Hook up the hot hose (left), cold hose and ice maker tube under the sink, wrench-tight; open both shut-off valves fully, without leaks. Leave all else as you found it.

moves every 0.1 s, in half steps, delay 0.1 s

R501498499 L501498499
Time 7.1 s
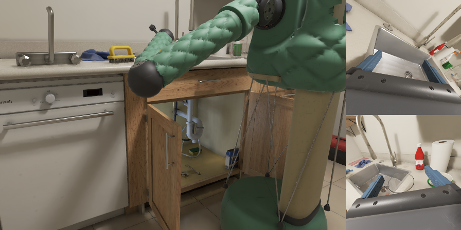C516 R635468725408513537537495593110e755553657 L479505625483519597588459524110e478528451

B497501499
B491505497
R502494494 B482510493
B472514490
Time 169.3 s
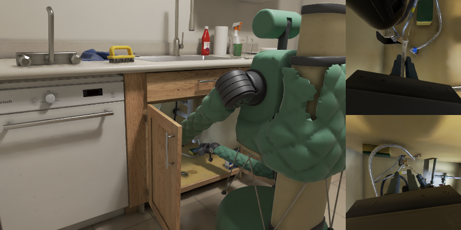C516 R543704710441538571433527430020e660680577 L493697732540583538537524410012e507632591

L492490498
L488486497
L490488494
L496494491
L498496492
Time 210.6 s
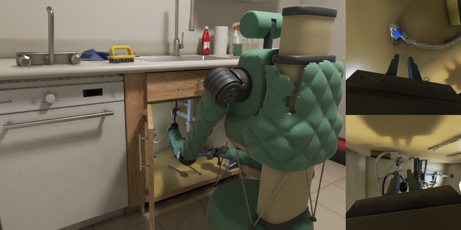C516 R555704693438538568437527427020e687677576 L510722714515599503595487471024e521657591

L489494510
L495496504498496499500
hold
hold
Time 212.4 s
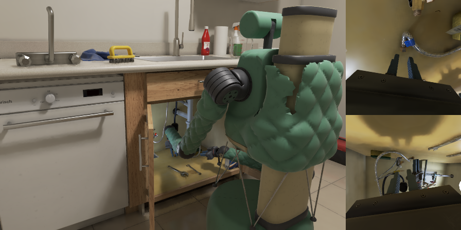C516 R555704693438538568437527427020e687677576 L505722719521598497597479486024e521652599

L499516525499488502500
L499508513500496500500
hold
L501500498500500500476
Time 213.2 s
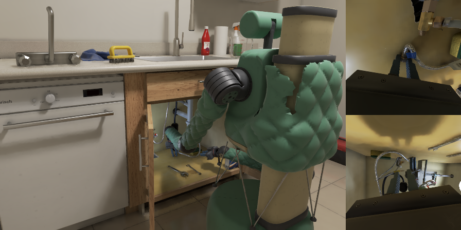C516 R555704693438538568437527427020e687677576 L505725724521598498598479498015e523647605

hold
L498488487505504503500
L497476475509512508500
L494474452516526516500
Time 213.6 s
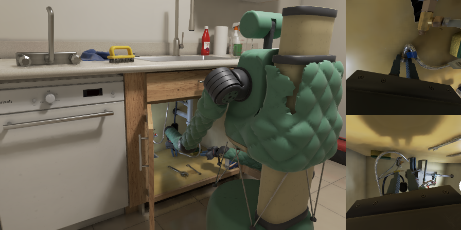C516 R555704693438538568437527427020e687677576 L505724724520598499598480497015e523648604

L494480440520538521500e478558400
L497490447515548518500
L498490468506554513500
L498488487500558512500
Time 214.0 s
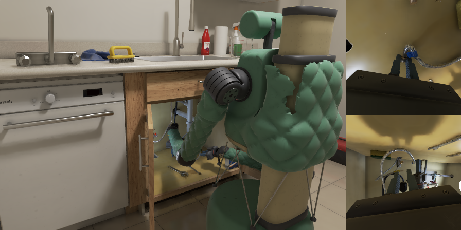C516 R555704693438538568437527427020e687677576 L504721713508599507596495472015e519659585

L496488495497558512500
L497488498496556511500
L497488498494556510500e462480512
L497488498494556510500e461480511
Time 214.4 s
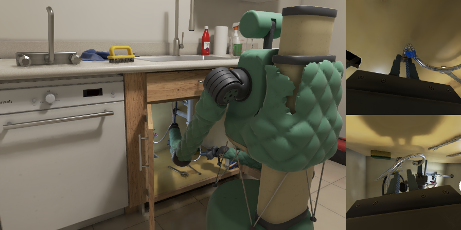C516 R555704693438538568437527427020e687677576 L504719712501600503577501436015e513658585

L496488500494556510500e465480512
L499490502495556509500e474480512
L497492505496556507500e475478515
L499494509495556504500
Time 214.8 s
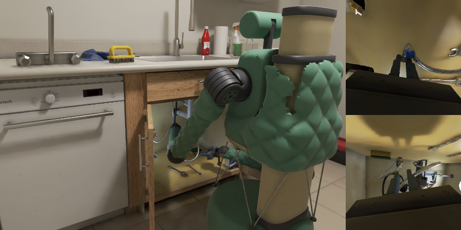C516 R555704693438538568437527427020e687677576 L503717712495600500549503413015e505654586

L500496512493558503500
L501498514493558500500
L501500517491556499500
L502500520492556498500
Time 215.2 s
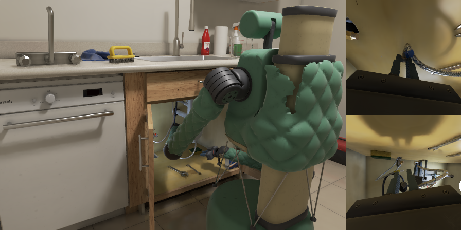C516 R555704693438538568437527427020e687677576 L503717714491600498505499400015e501649590

L504502521492556498500
L504502521494556499500e493470535
L506500525494558499500
L506500525497558498500
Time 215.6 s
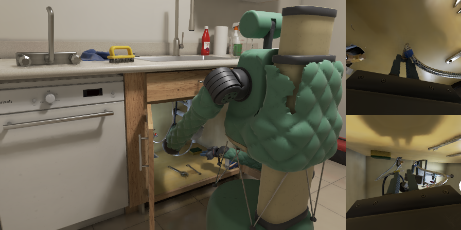C516 R555704693438538568437527427020e687677576 L504718719491600496465493407015e499644597

L509498528499558497500
L507498530501558498500
L510496534503558499500
L510498534505558499500
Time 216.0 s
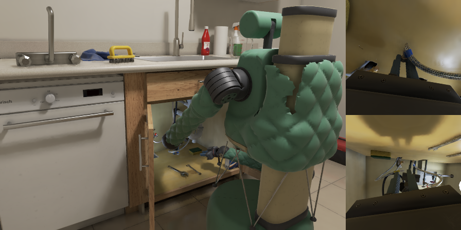C516 R555704693438538568437527427020e687677576 L505719725491600498430493429015e499639603

L510496534508556498500
L510494534508556498500
L513494533507554500500e502480524
L510492530505544499500
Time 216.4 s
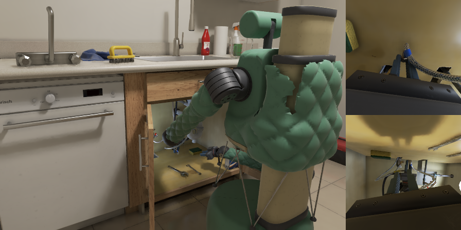C516 R555704693438538568437527427020e687677576 L507719732493600506407496464015e499635607

L506494520504532500500
L504496509503520499500
L502494504
hold
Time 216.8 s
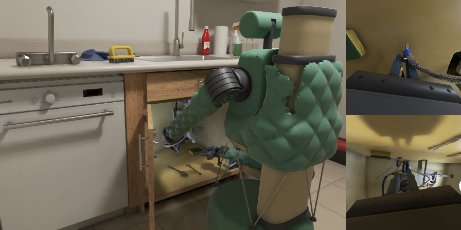C516 R555704693438538568437527427020e687677576 L509719737495599511401496488015e499633609

L500496500500502500500
hold
hold
hold
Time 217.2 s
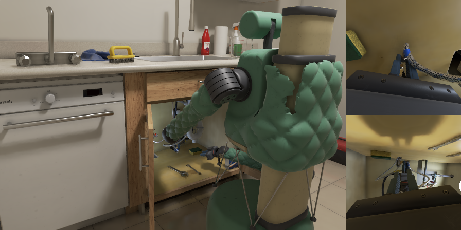C516 R555704693438538568437527427020e687677576 L509719737495599511401496489015e499632610

hold
hold
hold
L501496498
hold
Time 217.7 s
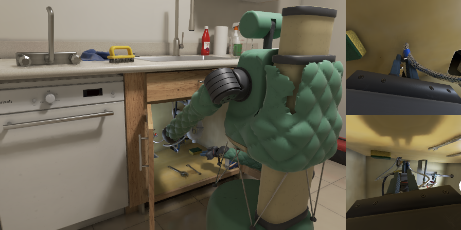C516 R555704693438538568437527427020e687677576 L509719737495599511401496489015e499632610

hold
hold
hold
hold
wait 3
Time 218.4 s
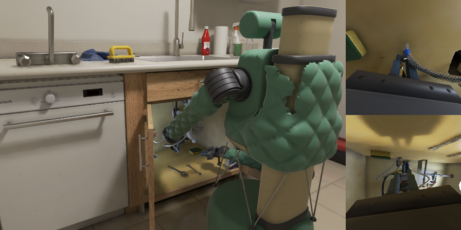C516 R555704693438538568437527427020e687677576 L509719737495599511401496489015e499632610

hold
hold
hold
hold
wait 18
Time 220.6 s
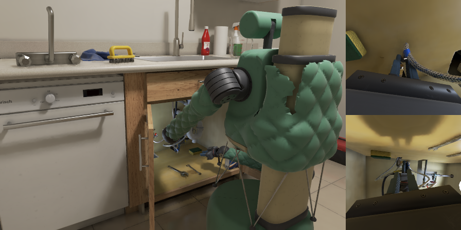C516 R555704693438538568437527427020e687677576 L509719737495599511401496489015e499632610

hold
hold
hold
hold
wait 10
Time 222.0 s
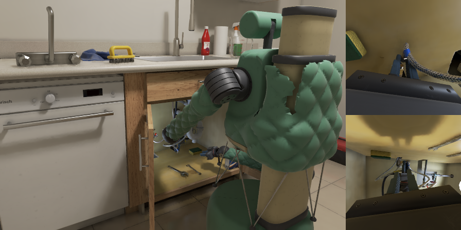C516 R555704693438538568437527427020e687677576 L509719737495599511401496489015e499632610

hold
hold
hold
hold
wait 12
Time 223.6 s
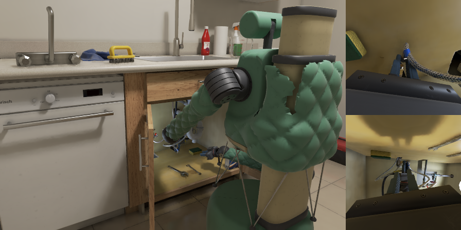C516 R555704693438538568437527427020e687677576 L509719737495599511401496489015e499632610

hold
hold
hold
hold
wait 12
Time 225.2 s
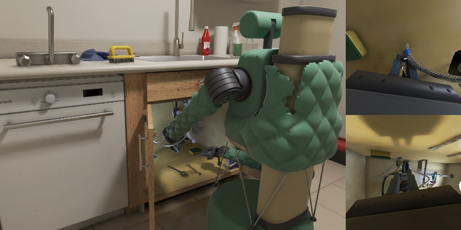C516 R555704693438538568437527427020e687677576 L509719737495599511401496489015e499632610

hold
hold
hold
hold
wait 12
